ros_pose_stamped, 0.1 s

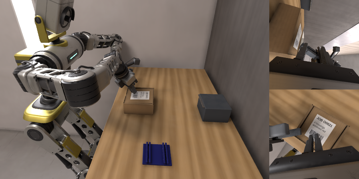R 390 -13 86, 33 34 -88, 71 -70 0, 7. L 377 41 122, 68 -73 6, -4 4 100, 43. Base. Camera 491 -750 533, -11 85 -51, 99 12 -2
right_pose: {position: {x: 0.3896, y: -0.0127, z: 0.0860}, orientation: {x: -0.894, y: -0.375, z: -0.226, w: 0.094}}
right_gripper: {position: 0.0066}
left_pose: {position: {x: 0.3775, y: 0.0412, z: 0.1218}, orientation: {x: 0.639, y: 0.250, z: 0.263, w: 0.678}}
left_gripper: {position: 0.0431}
base: {forward: 0.0000, left: 0.0000, turn_left: 0.000}

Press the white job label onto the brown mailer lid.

right_pose: {position: {x: 0.3810, y: -0.0423, z: 0.1200}, orientation: {x: -0.894, y: -0.374, z: -0.226, w: 0.094}}
right_gripper: {position: 0.0416}
left_pose: {position: {x: 0.3973, y: 0.0382, z: 0.1402}, orientation: {x: 0.614, y: 0.268, z: 0.297, w: 0.680}}
left_gripper: {position: 0.0501}
